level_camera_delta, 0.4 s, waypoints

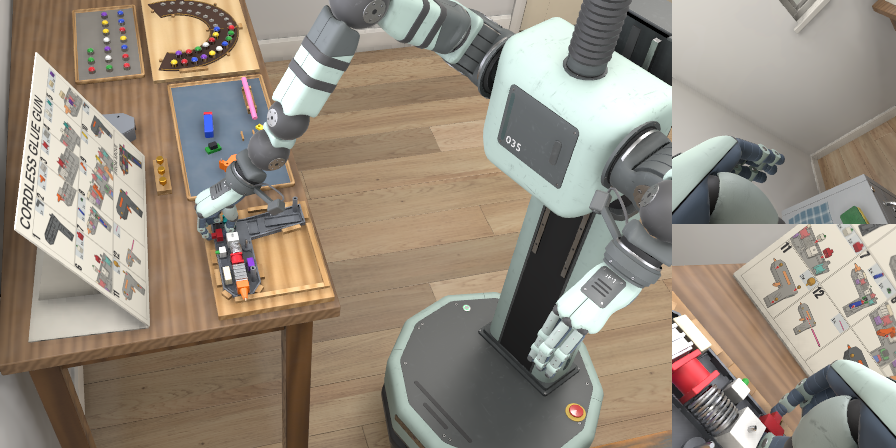R -166 1066 963, -2 100 0, -97 -2 -24, 8, tips 13 25 104, 13 53 105, 6 38 52, -8 36 47. L 314 791 561, 0 100 0, 80 0 60, 81, tips 13 10 103, 18 -89 104, 3 -89 105, -11 -90 102. Base. Camera 1096, 3 73 68, 100 -4 0

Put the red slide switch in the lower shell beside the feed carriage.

R501500500500500500508t500495500i499505500m500500500r500500500 L500500500500500500500 B500500500
